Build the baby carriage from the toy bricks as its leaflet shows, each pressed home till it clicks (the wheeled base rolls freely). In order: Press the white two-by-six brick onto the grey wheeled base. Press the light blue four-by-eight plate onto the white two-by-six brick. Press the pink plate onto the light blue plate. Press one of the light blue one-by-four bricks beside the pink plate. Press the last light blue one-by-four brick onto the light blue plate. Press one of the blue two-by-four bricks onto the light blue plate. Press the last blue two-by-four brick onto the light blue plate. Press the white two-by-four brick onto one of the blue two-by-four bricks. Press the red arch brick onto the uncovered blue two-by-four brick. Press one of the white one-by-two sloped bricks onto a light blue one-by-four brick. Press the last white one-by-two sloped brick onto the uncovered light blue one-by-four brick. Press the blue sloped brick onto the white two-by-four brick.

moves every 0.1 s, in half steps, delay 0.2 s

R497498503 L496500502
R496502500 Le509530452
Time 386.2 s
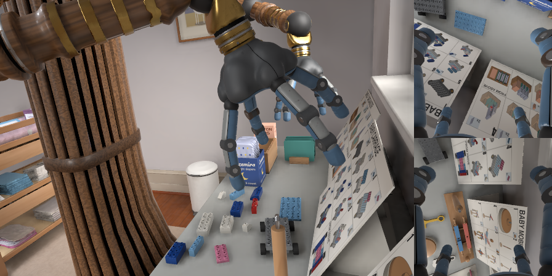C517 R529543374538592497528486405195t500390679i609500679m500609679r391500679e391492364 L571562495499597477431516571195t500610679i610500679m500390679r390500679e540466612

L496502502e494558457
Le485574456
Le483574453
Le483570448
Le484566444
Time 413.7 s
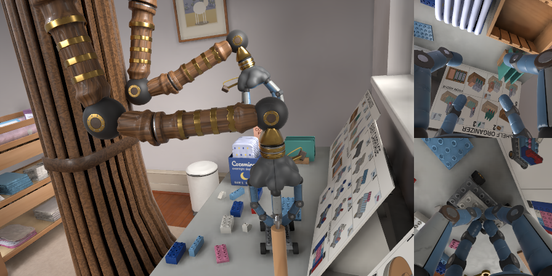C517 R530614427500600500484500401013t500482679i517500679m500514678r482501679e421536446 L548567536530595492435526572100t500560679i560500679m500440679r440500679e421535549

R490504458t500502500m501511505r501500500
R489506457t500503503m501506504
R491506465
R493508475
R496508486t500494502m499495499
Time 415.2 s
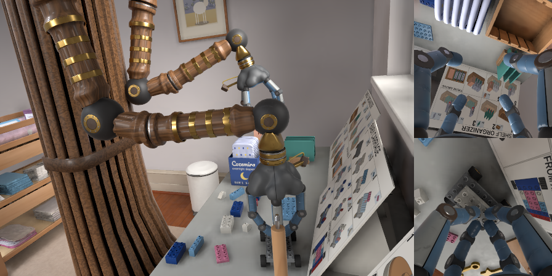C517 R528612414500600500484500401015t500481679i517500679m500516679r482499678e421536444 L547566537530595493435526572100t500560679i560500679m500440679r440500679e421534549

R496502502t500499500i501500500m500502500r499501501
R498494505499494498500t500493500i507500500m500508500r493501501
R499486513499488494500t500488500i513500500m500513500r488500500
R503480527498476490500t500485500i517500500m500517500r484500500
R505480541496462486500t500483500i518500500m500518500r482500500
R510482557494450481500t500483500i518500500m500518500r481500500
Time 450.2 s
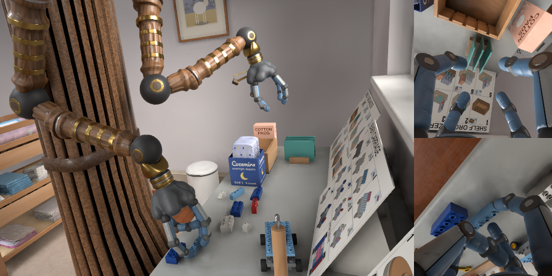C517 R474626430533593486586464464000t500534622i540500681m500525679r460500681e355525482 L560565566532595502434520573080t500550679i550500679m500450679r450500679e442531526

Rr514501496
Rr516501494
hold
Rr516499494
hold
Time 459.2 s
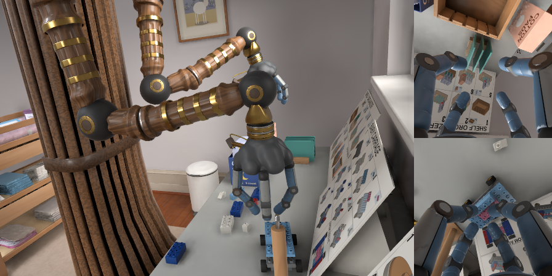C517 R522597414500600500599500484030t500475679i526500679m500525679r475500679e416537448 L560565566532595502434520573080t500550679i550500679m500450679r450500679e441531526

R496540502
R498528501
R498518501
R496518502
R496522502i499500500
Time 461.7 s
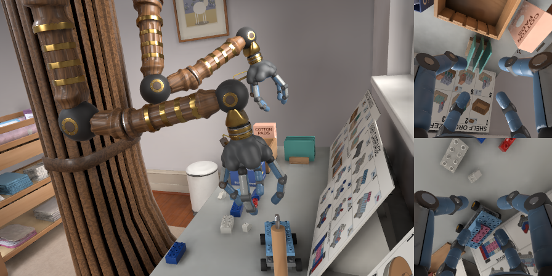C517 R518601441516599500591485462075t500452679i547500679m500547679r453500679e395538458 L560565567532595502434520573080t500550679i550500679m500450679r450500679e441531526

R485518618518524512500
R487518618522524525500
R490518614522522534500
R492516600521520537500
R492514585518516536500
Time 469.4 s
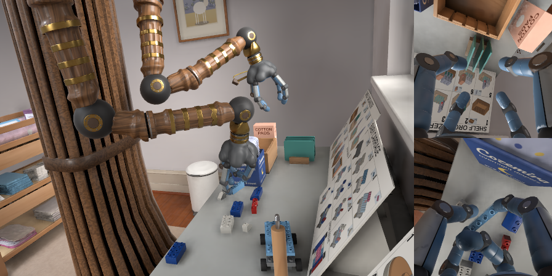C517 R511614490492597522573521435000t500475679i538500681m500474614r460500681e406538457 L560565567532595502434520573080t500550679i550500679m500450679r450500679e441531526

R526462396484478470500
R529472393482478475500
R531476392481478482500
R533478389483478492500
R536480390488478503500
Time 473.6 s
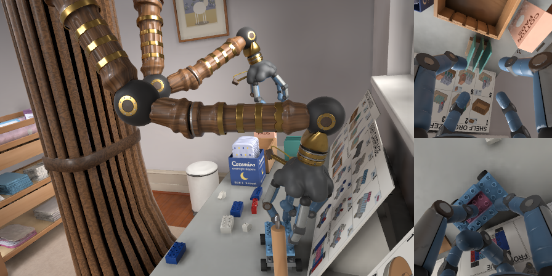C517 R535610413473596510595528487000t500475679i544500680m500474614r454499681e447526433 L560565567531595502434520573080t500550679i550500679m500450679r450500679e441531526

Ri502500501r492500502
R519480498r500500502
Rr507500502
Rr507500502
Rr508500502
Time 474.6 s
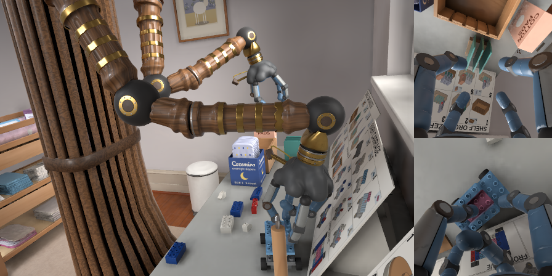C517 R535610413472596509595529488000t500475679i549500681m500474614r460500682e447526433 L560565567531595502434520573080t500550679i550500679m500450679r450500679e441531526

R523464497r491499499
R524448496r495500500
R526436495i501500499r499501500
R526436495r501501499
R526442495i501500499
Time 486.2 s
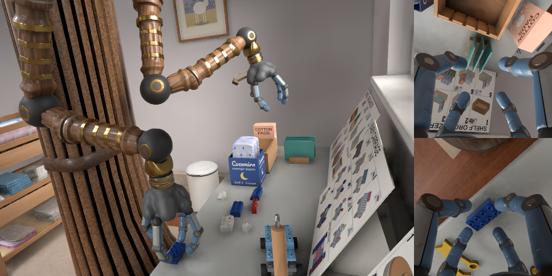C517 R461624425500600499595499467058t500462679i539500679m500539679r460500679e365530475 L560565566532595502434520573080t500550679i550500679m500450679r450500679e442531526

Rt500505500i495500500m500495500r505500500
Rt500505500i500500499m500495500r500501500
Rt500505500i500500499m500495500r499500499
Rt500505500m500495500
Rt500505500m500495500
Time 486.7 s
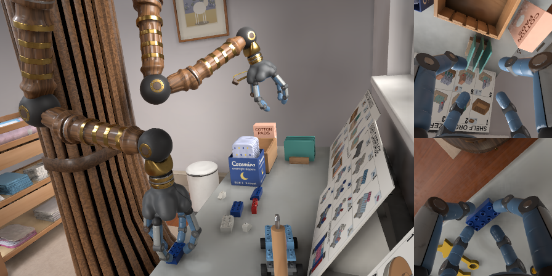C517 R461623425500600499595499467042t500470679i538500679m500532679r462500679e365530475 L560565566532595502434520573080t500550679i550500679m500450679r450500679e442531526

Rt500505500m500495500
Rt500505500m500495500
Rt500505500m500494500
Rt500505500m500494500
Rt500501500m500494500
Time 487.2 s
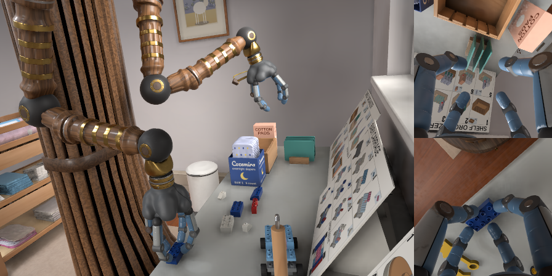C517 R461623425501600500595499467027t500478679i538500679m500524679r461500679e365530475 L560565566532595502434520573080t500550679i550500679m500450679r450500679e442531526

Rt500502499i499500500m500498499
Rt500505497i493500498m500493496r506500498
Rt500507497i492500497m500492495r507500498
hold
hold
Rt500502499i495500498m500494497r505500498
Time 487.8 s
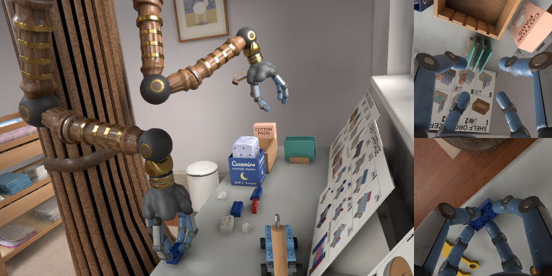C517 R462623425501600499595499467015t500483677i534500677m500518677r465500677e365530475 L560565567532595502434520573080t500550679i550500679m500450679r450500679e442531526

Rt500503499i493500498m500493497r506500498
Rt500503498i492500497m500492496r508500497
Rt500504497i491500496m500491495
Rt500505497i490500496m500490494r510500496
R496504502i489500495m500489493r511500495
R500490500500504500500t500506497i488500495
R507472497499510498500
R530460489499524492500m500489494
R550458480497540488500
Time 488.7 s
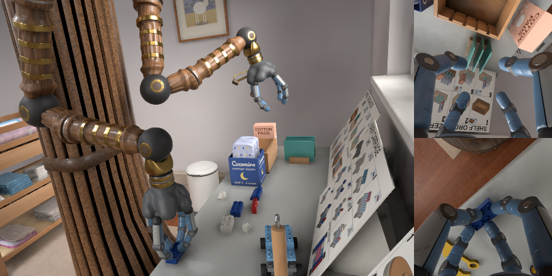C517 R462621424501600499594499465014t500484677i533500678m500518677r465499677e365530476 L560565566532595502434520573080t500550679i550500679m500450679r450500679e442531526

R572454470496550482500
R585450464497558479500e585530449
R590450462499560478500e590532438
R595452462502558479500
R596456459507558486500
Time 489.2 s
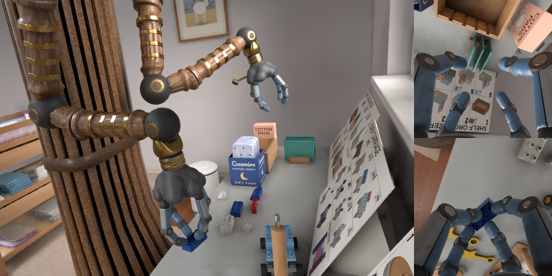C517 R481608416514599494569486429014t500484677i533500678m500518677r465499677e374534473 L560565567532595502434520573080t500550679i550500679m500450679r450500679e442531526

R598462459512558492500
R596476459514558502500
R595488462516554511500
R587502463515550513500
R576512468514546516500
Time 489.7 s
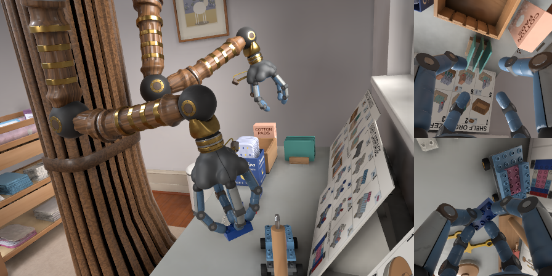C517 R508598405515599493520490402014t500484677i533500678m500518677r465499677e401539456 L560565567532595502434520573080t500550679i550500679m500450679r450500679e442531526

R558516478510534513500
R540512487506524508500
R521510493502514505500
R507506497501506502500
R501504502
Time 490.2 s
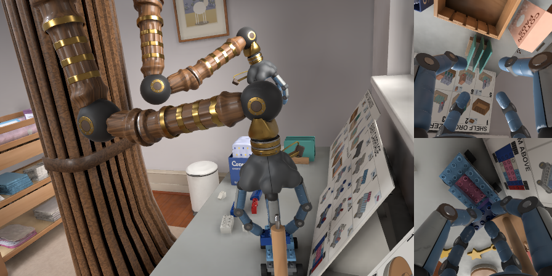C517 R525600398501600500486500401014t500484677i533500678m500518677r465499677e422536441 L560565566532595502434520573080t500550679i550500679m500450679r450500679e441531526

hold
hold
R498504501
R498504501500500500500
hold
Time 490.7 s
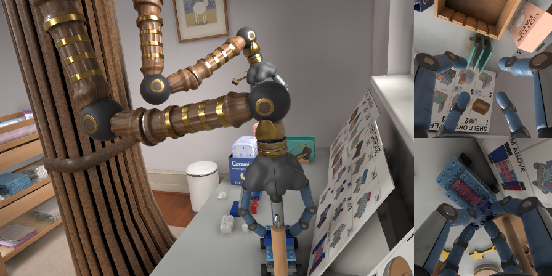C517 R525601398500600500485500401014t500484677i533500678m500518677r465499677e422536441 L560565566532595502434520573080t500550679i550500679m500450679r450500679e441531526

R498506501
R499520498
R500528496
R499526498
R499518503
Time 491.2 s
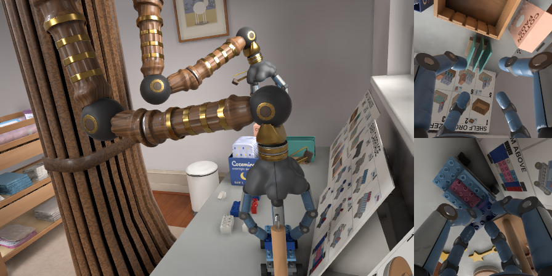C517 R526604397500600500484500401014t500484677i533500678m500518677r465499677e423535441 L560565567532595502434520573080t500550679i550500679m500450679r450500679e441531526

R498512505
R497510503
R497510503
R498508501
R498510501
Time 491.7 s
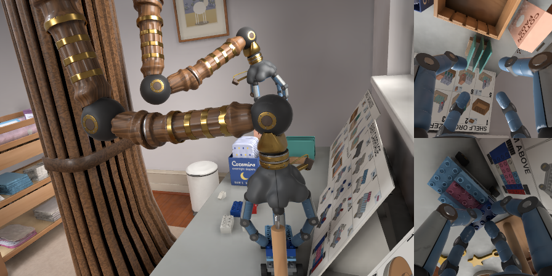C517 R526608397500600500484500401014t500484677i533500678m500518677r465499677e423536441 L560565567532595502434520573080t500550679i550500679m500450679r450500679e441531526

R498514501
R499526503
R497532503
R497528503
R497522503
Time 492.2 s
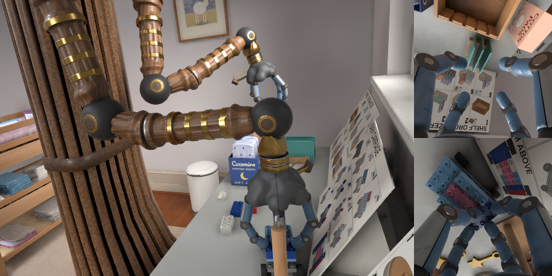C517 R526609397500600500485500401014t500484677i533500677m500518677r465499677e423535440 L560565567532595502434520573080t500550679i550500679m500450679r450500679e441531526

R496512502
R496506502
R496504502
hold
hold
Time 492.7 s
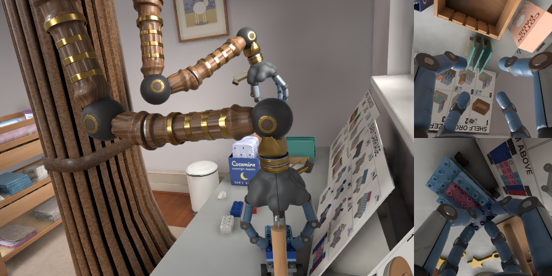C517 R526609397500600500485500401014t500484677i533500677m499518677r465499677e423536441 L560565566531595502434520573080t500550679i550500679m500450679r450500679e442532526

hold
hold
hold
R498502501
R498500501t500501498i492500496m500494496r509501497
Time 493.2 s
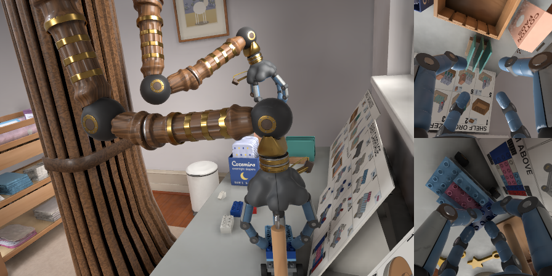C517 R526609397500600500485500401014t500484677i533500677m500518677r465499677e423536441 L560565567532595502434520573080t500550679i550500679m500450679r450500679e442531526

R499498503t500488501i500500499m500509500r502501500
R499494503t500478502i506500501m500521501r496501501
R496482502t500478503i507501502m500522503r494501502
R496474506m500515502
R490478531499502494500i503500501r497500501
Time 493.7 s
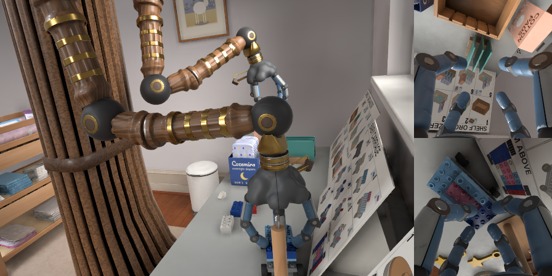C517 R526606397500600500485500401050t500464678i538500678m500534678r462500678e422536441 L560565566532595502434520573080t500550679i550500679m500450679r450500679e441531526

R482484563497502488500
R471488592494504483500
R466490610495506478500
R463498619499506478500
R464508621503506483500
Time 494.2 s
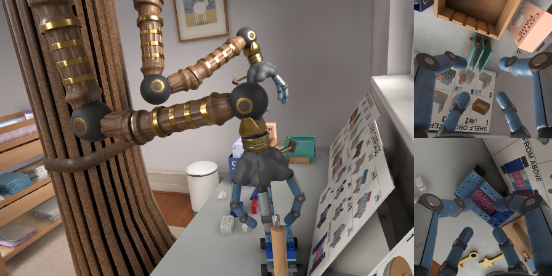C517 R521600415513599497481499402061t500460679i540500679m500540679r459500679e406538453 L560565567531595502434520573080t500550679i550500679m500450679r450500679e441531526

R467516618506504493500
R469520617510504502500
R471522616515504513500
R474522613517504523500
R477520600517502528500
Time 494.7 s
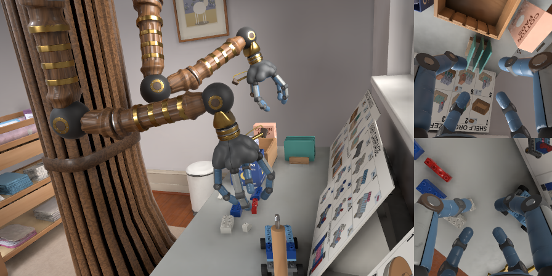C517 R513603447516599502476506403061t500460679i540500679m500540679r459500679e392538462 L560565567532595502434520573080t500550679i550500679m500450679r450500679e442531526

R480518583514502527500
R484514562511502519500
R489508540508500514500
R493504518
R496502506
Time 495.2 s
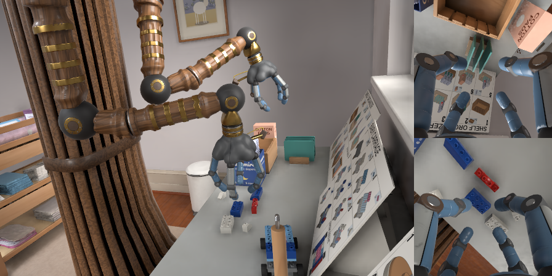C517 R508607468496599513472511405061t500460679i540500679m500540679r459500679e400538459 L560565567532595502434520573080t500550679i550500679m500450679r450500679e442531526

hold
R496504502
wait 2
Rt500491500i492500500m500493501r508500500
Rm500490499
Rt500493500m500484494
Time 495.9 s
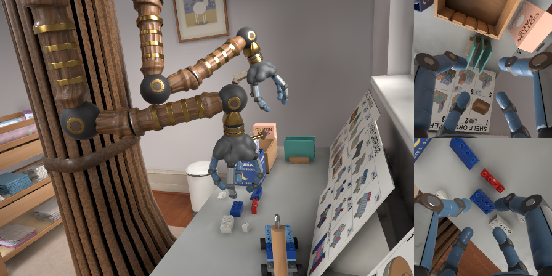C517 R508607469495599514472512405061t500459679i540500679m500540679r460500679e401538458 L560565567532595502434520573080t500550679i550500679m500450679r450500679e442531526

Rm500484493
Rm500485493
Rm500485492
Rm500486491
Rm500486490
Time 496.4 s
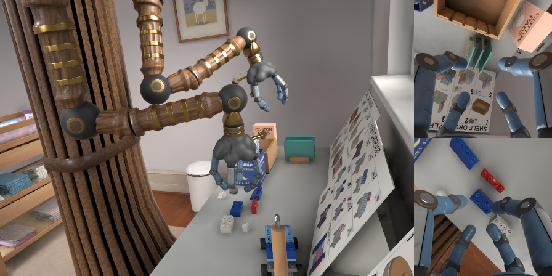C517 R508607469495599514472512405048t500450679i533500679m500518671r467500679e401538458 L560565567532595502434520573080t500550679i550500679m500450679r450500679e442531526

Rm500487490
Rm500488489
Rm500488489
Rm500489488
Rm500490488
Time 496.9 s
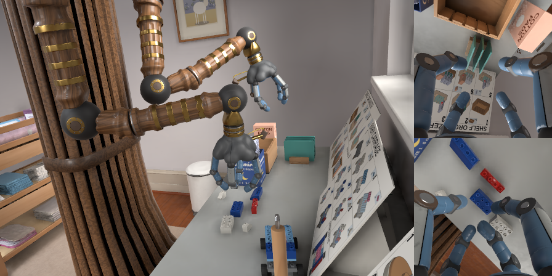C517 R508607469495599514472512405027t500450679i533500679m500497655r467500679e401538458 L560565567532595502434520573080t500550679i550500679m500450679r450500679e442531526

Rm500490487
Rm500491487
Rm500492487
Rm500493486
R496508502m500494486
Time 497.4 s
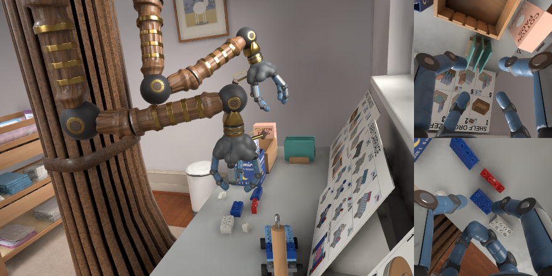C517 R508607469495599514472512405011t500450679i533500679m500481636r467500679e401538458 L560565567532595502434520573080t500550679i550500679m500450679r450500679e442531526

R496514502m500495488
R495518502m500498490
R495518504m500499493
R495520504m500500495
R495524504502500499500
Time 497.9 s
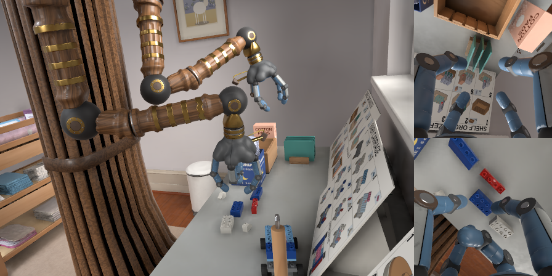C517 R508610469495599514472512405004t500450679i533500679m500474617r467500679e401538458 L560565567532595502434520573080t500550679i550500679m500450679r450500679e442531526

R495526504
R495528504
R495528504
R494528505
R495526504
